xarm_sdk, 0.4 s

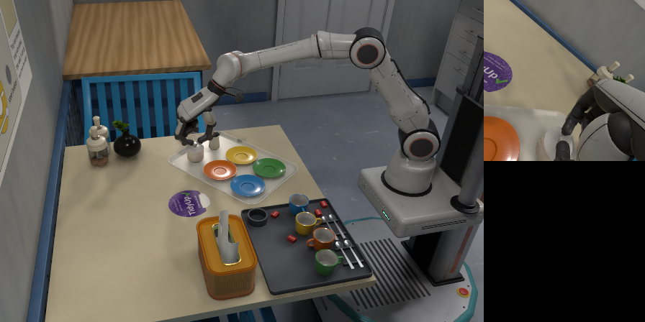R 756 -220 815, 1 0 -100, 100 9 1, 3, tips 25 50 155, 26 83 157, 9 64 89, -14 61 79, -31 59 72. Base. Camera 951 1082 1655, -22 -79 -57, -97 25 3
arm.set_servo_cartesian([756.1, -219.5, 815.2, 179.7, 0.0, 95.2])
arm.set_gripper_position(17)
arm.move_thumb(24.5, 49.6, 154.6)
arm.move_index(25.9, 83.5, 156.6)
arm.move_middle(9.3, 63.6, 89.4)
arm.move_ring(-14.1, 61.0, 79.2)
arm.move_little(-31.1, 59.4, 71.9)
base.move(0.0, 0.0, 0.0)

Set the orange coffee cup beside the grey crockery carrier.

arm.set_servo_cartesian([721.1, -152.7, 832.3, 179.6, -0.1, 99.2])
arm.set_gripper_position(155)
arm.move_thumb(23.4, 32.3, 156.6)
arm.move_index(23.6, 100.1, 156.6)
arm.move_middle(9.3, 63.2, 98.5)
arm.move_ring(-14.1, 57.7, 87.8)
arm.move_little(-31.3, 58.1, 78.4)
